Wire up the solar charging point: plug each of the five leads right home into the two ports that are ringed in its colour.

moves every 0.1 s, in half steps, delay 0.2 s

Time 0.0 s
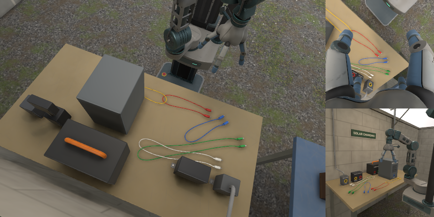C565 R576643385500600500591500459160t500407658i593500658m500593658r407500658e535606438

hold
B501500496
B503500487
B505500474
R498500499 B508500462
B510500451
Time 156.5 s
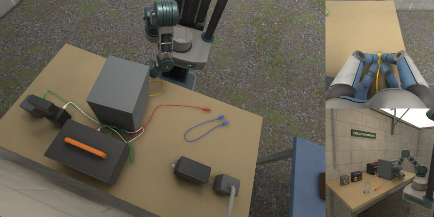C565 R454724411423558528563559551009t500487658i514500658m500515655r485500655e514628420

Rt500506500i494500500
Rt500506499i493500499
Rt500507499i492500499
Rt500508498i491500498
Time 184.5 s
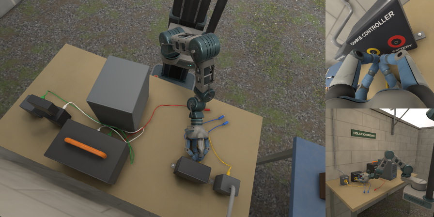C565 R563719289505537407494593537004t500485654i513500654m500508653r488500654e553632381

Rt500501500m500499499r506500497
hold
Rr506500497
Rt500501500i495500498
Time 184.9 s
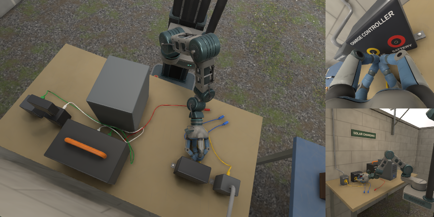C565 R563719289505537407494593537003t500486654i513500654m500508653r488500654e553632381

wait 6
Rr505500497
hold
hold
hold
hold
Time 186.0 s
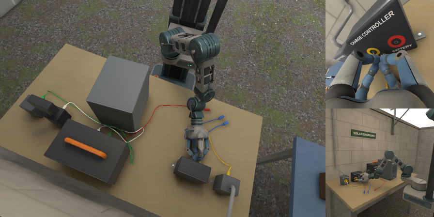C565 R563719289505537407494593537003t500487654i513500654m500508653r488500654e553632381

Ri496500497m500500498r505500497
hold
Rm500500499
Ri496500498r504500498
hold
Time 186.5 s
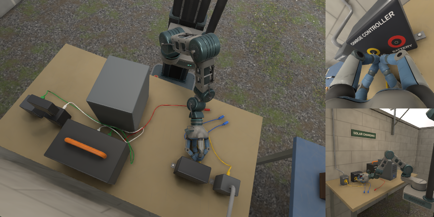C565 R563718289505537407494593537003t500487654i513500654m500508652r488500654e553632381

hold
Ri496500498m500501499
hold
Rr503500498
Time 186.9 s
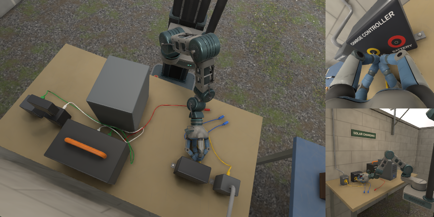C565 R563719289505537407494593537003t500487654i513500654m500508652r487500654e553632381

hold
Ri497500498
hold
hold
